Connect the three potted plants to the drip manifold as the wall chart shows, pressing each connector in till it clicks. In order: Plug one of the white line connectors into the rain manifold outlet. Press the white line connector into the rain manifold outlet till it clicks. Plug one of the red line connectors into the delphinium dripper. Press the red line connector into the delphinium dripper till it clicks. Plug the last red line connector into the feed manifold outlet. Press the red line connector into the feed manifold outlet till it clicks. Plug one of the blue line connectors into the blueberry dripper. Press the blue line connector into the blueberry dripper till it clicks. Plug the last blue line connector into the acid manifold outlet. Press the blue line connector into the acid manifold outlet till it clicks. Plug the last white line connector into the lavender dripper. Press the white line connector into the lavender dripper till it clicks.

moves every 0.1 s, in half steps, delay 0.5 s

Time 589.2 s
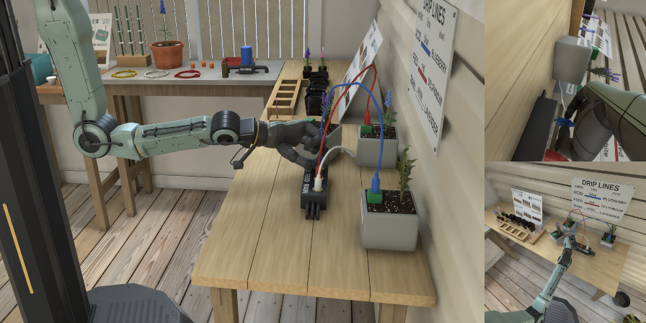C525 R543629514576541450559488580008t522538628i524576630m508553589r487548578e398610529

R506496498t500501500i500499500
Rt500504500i501495500
hold
Ri501495500
Rt500499500i500499500
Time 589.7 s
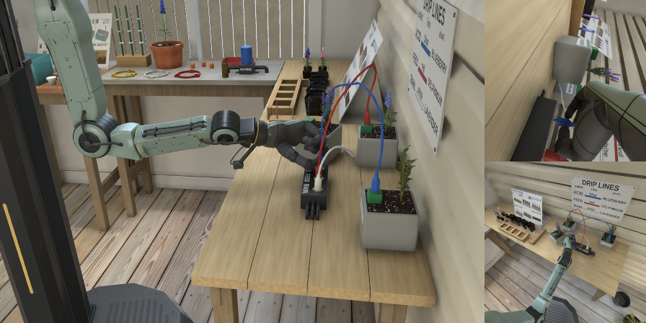C525 R543628514576541450559488580008t522537628i524575630m508553589r487548580e398610529

Rt501508496i501491495m500500498r500501498
Rt502517491i503483490m500500496r500500496
Rt503523487i505478486
Rt503522488i504479487m500500496r500500496
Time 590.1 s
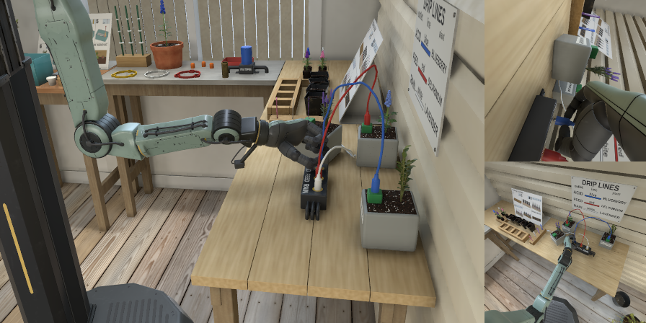C525 R544628514576541450559488580004t522539628i524572631m508553589r487548580e399610529

Ri504480488m500500496r500500497
Rt503522489m500500496r500500497
Ri504479488m500500496r500501497
hold
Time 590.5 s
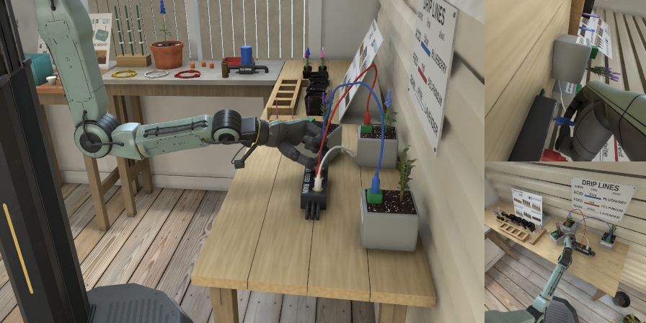C525 R544628514576541450559488580001t522541627i524569630m508553587r487548577e399610529

Rt503523488m500500496r500501497
hold
Ri505478487m500501497r500501497
hold
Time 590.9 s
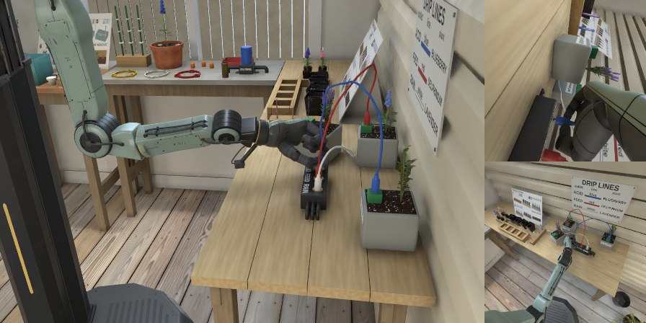C525 R544628514576541450559488580001t522541627i525569630m508553582r487548573e399610529

hold
Ri505478486m500500499r500501499
hold
hold
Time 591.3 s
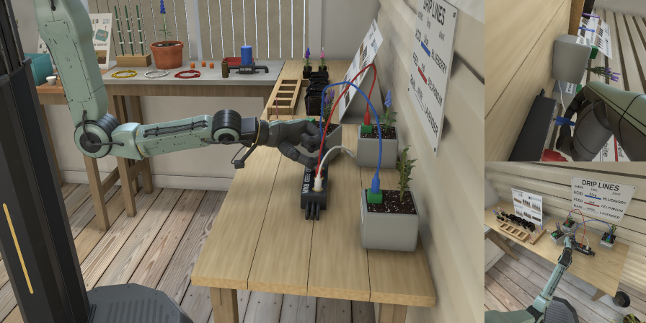C525 R544628514576541450559488580000t522542628i524569630m508553577r486550570e399610529

R500504500
R500508500
R499512498500502500500
R499516498498506501500
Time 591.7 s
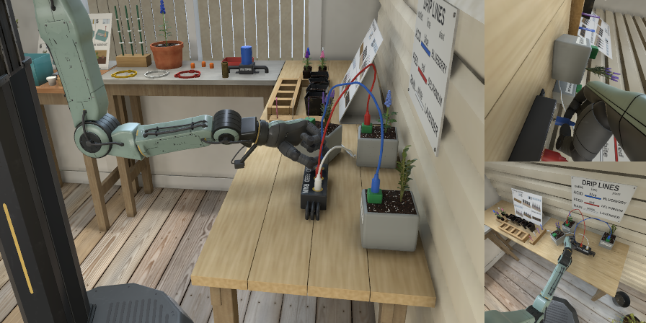C525 R544628514576541450559488580001t522542628i524569630m508554576r486551568e399610529

R500518500500510503500
R499518498500516503500
R499518498500518503500
R497518500500518503500
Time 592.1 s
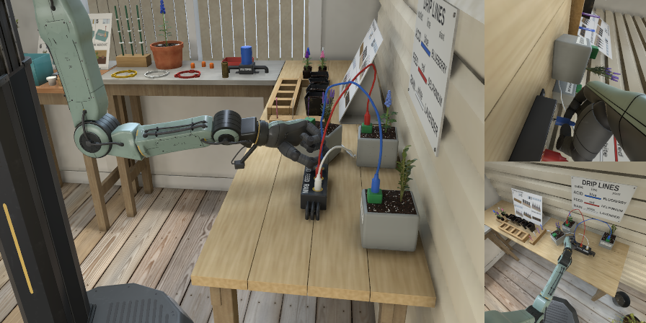C525 R544628514576541450559487580001t521542628i524569630m508554576r486551568e399610529

R497518500498518501500
R499518498498518501500
R499518498500520503500
R499520498500518503500
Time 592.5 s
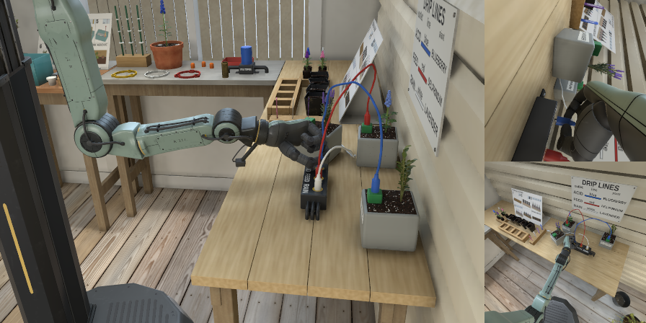C525 R544629514571541443566487574000t520542627i524570630m508554576r486551568e399610530

R499520498498516501500
R498520497498512501500
R498520497500508503500
hold
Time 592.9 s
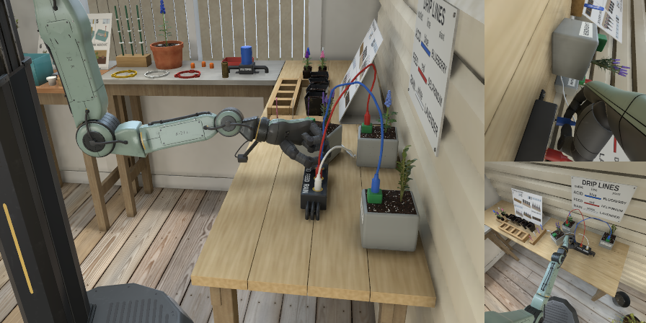C525 R544629514563541434576487564000t520542627i524570630m508554576r486551568e400610530

hold
R496520495498496501500
R495520494498492501500
R495520494500488503500
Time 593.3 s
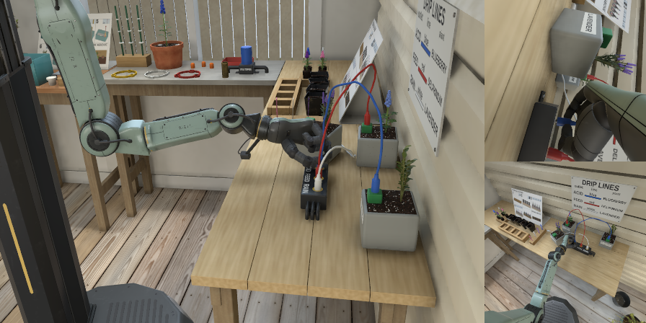C525 R543629513556541428582487556000t519542627i524570630m508554576r486551568e402610531

R495518494500484503500
R495518494498482504500
R495518494498482504500
R495520494500482503500
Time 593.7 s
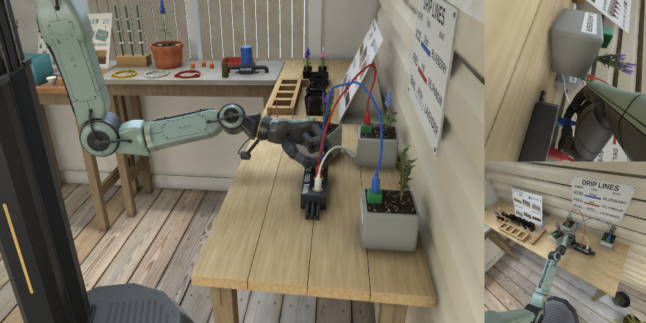C525 R543629513557541429581487557000t519542627i524570630m508554576r486551568e402610531

R495520496500482503500
R496520498500482503500
R498520497500482503500
R498520497498484501500
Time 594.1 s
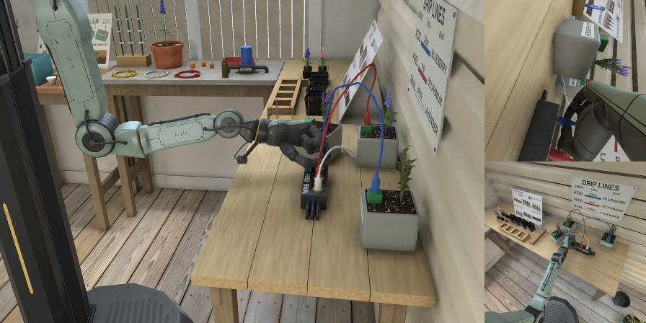C525 R543630513565541436573487567000t520543627i524570631m508554576r486551568e399610530

R497520500498488501500
hold
hold
R499520498498498504500
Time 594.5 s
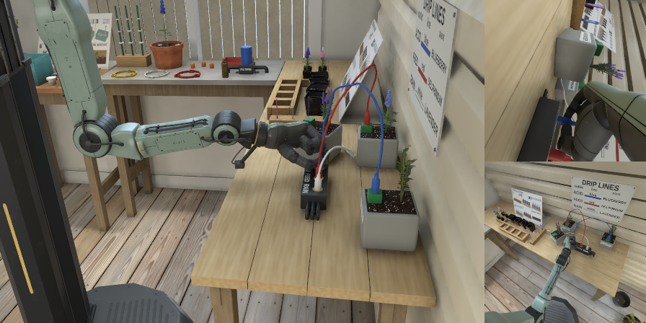C525 R543630513573542446564487576000t520543627i524570631m508554576r486551568e399610530

hold
hold
R497514500t505519491i505478487
R497506500t504516493i504481489
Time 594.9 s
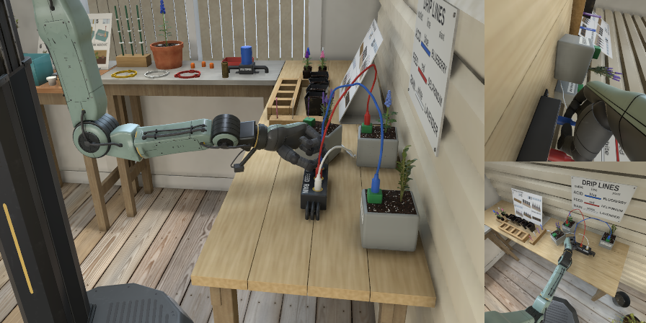C525 R543630513576541450559486579000t520543626i524570631m508554576r486551568e399610529

R499502498t504513495i504483491
R499498498t503512495i503485492
Rt503510496i503486493
Rt502510496i503487493
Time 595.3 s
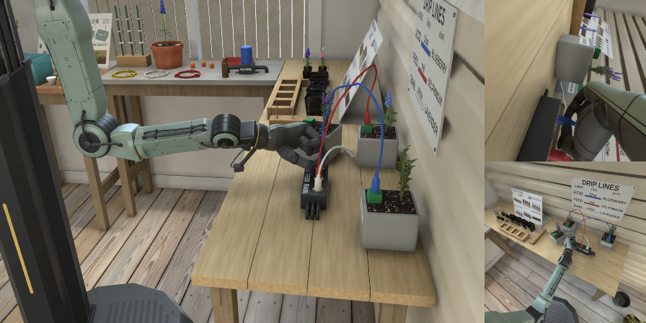C525 R543630513576541451559487580000t520543626i524571631m508554576r486551568e399610529

Rt502509496
Ri501488493
Rt501509497
Ri502488494
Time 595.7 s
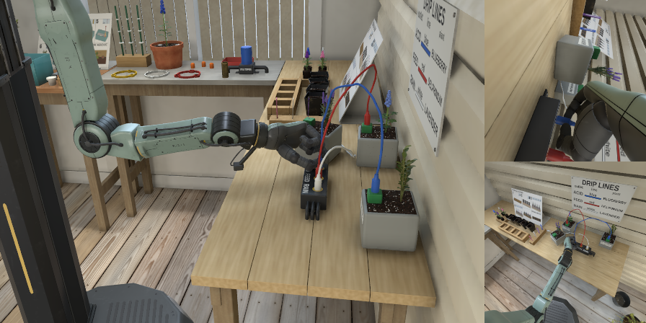C525 R543630514576542451559488580000t522543627i524571632m508554576r486551568e399610529

Rt501509497
Rt501508497i502490494m500500501
Rt501502499i500496496m500499505r500499504
Rt500494502i499505498m500498509r500499506
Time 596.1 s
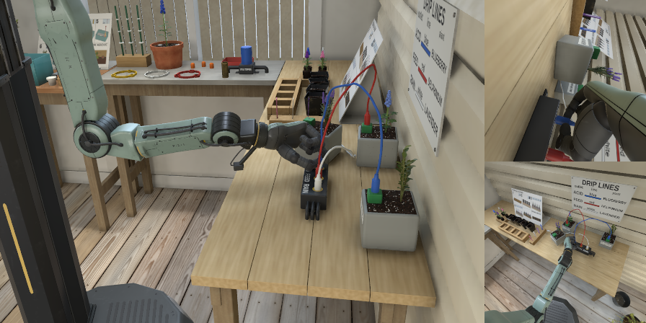C525 R543629514576542451559488580001t522542627i524571632m508554576r486551568e399610529

Rt500491502i499509499m500500508r500496509
Rt500490501i499509499m500500508r500498508
Rt500494500m500500506r500499506
Rt500498500i499501500m500500504
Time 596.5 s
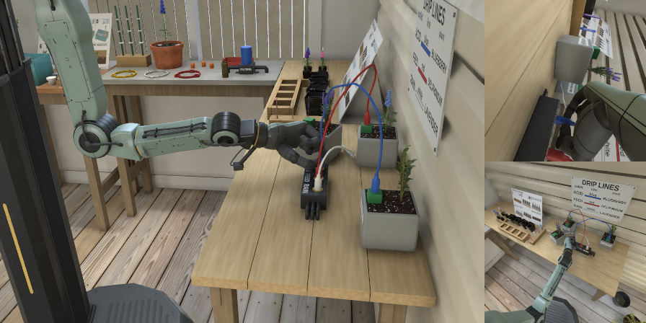C525 R543629513576542451559488580001t522542628i524571632m508554576r486551568e399610529

Ri500499500
hold
hold
hold
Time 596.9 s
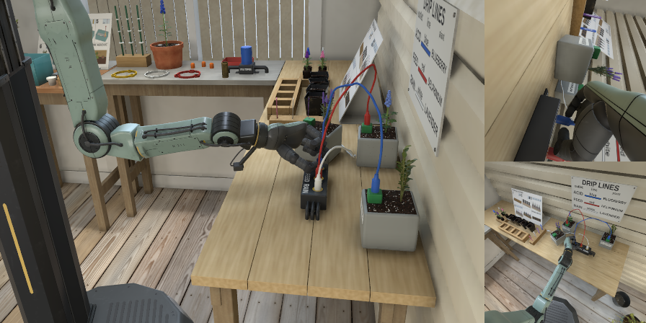C525 R543629513576542451559488580014t522533629i523580630m508552587r487548578e399610529

R498500501
R492496506504500502500
R484486512510498503500
R477466522518496507500
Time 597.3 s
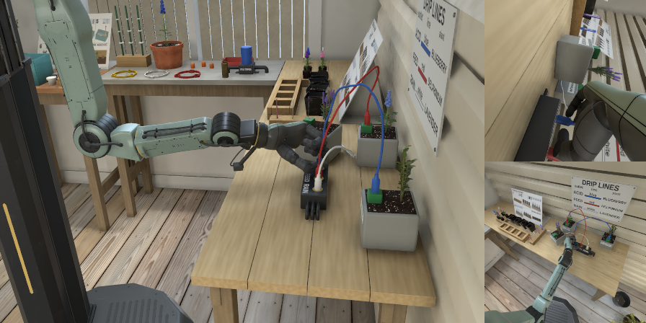C525 R543629513576542451559488580015t522532629i523580630m508552589r487548580e399610529

R476446532524498512500
R485422541526498516500
R494404549527500517500
R499402563529502519500
R499412577530502520500
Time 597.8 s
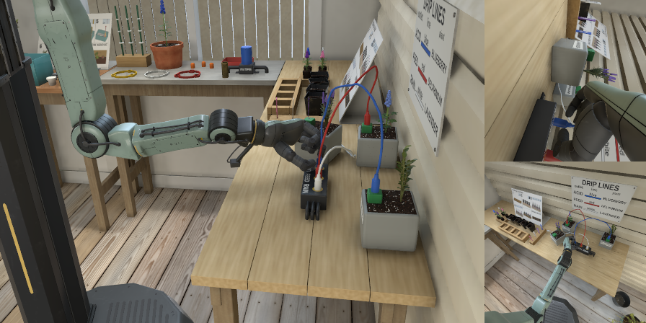C525 R541628515576546454558485580015t522532629i523580630m508552589r487548580e397610529

R498434593528504522500
R495454605527508523500
R493472612527510523500
R494486614527510523500
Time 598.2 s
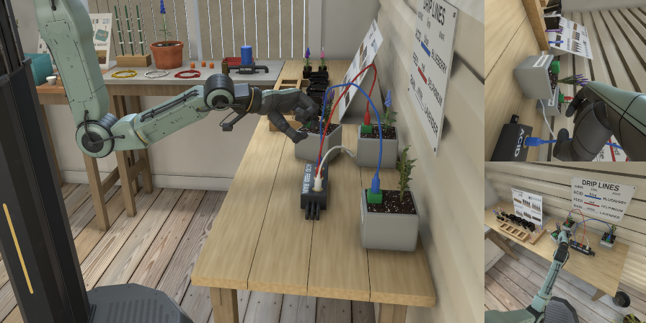C525 R537610526570562465560476576015t522532629i523580630m508552589r487548580e400610529

R500502612528512524500
R512518608528514524500
R532538598526516526500
R549556583526518526500
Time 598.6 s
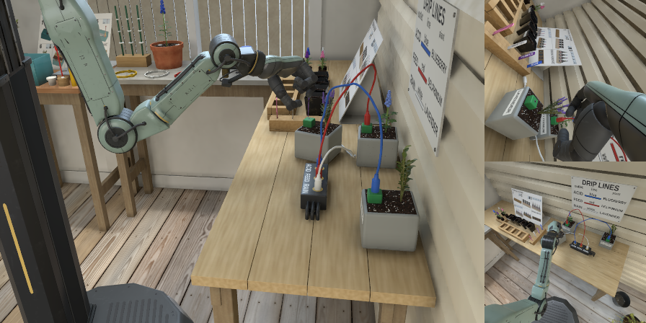C525 R536598547557579477568471568015t522532629i523580630m508553589r487548580e413608531

R563570563528520524500
R569578544528522524500
R570578531527524523500
R567576523525526521500
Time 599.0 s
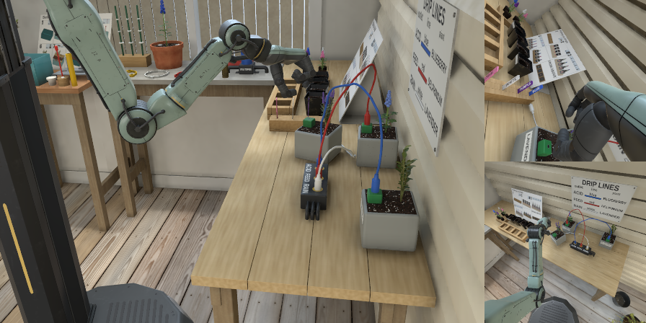C525 R537601572539591489580472554015t522532629i523580630m508553589r487548580e423605538

R560572521525528521500
R552566517528530522500
R540558508527530520500
R530548503522528516500
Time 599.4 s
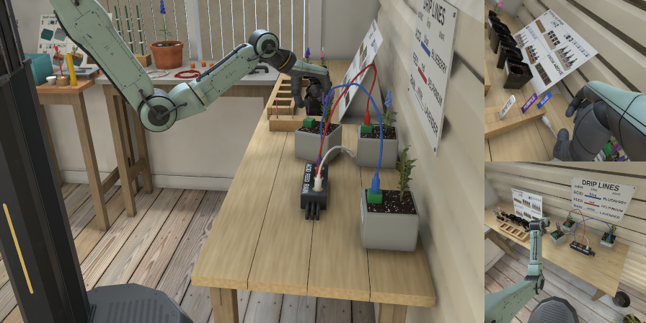C525 R549617586519598502592481535015t522532629i523580630m508553589r487548580e435600544

R516534501515522511500
R506522498509514506500
R502512496
hold
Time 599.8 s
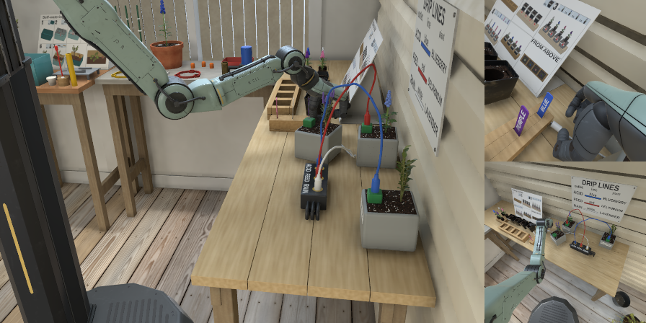C525 R561632591503598519599494512015t522532629i523580630m508553589r487548580e447593547

hold
hold
R500510500502502499500
R499520498
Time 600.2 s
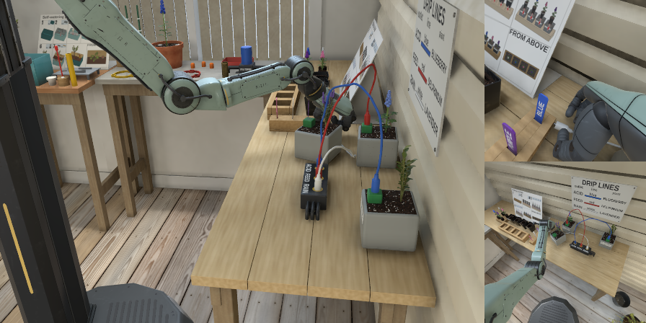C525 R564639592498596529600502498015t522532629i523580630m508553589r487548580e452589548

R499524498500502500500
R502524499
R500518500500502500500
R500510500
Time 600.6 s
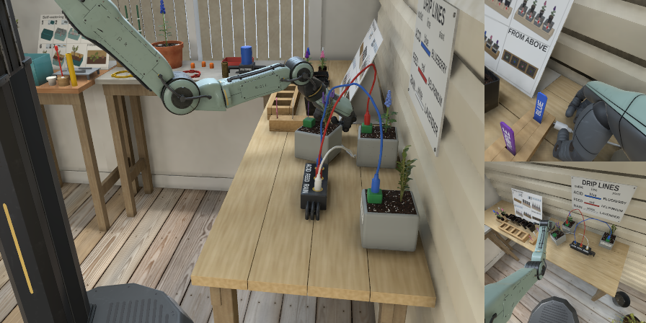C525 R564639592499596529600502497015t522532629i523580630m508553589r487548580e452590547

R500504500
hold
R500504500t500501500i500499500
Rt500505500i500495500
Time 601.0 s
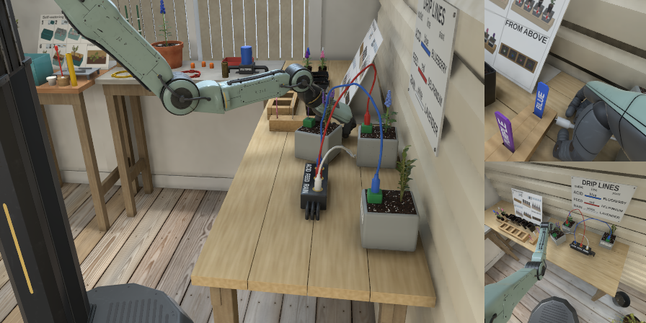C525 R564645592499596530600502496015t522532629i523580630m508553589r487548580e451590547

hold
Ri501496500
Ri501496500
Rt500501500i501496500
Rt500502500i500496500
Rt500503500i500496500
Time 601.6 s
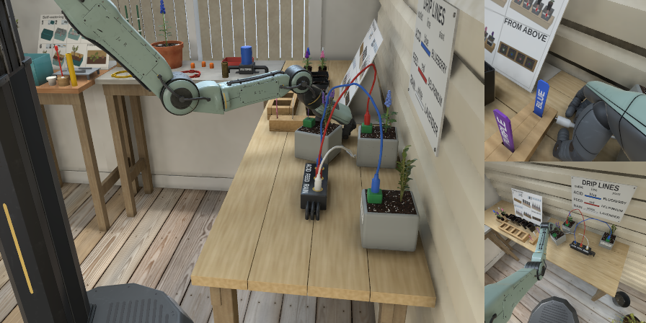C525 R564645592500596530600502495013t522534629i523579630m508553589r487548580e451590547

Ri500496501
Rt500499500i500499500
Rt500504498i501496497m500500498r500500498
Rt501508496i502492495m500500496r500500496
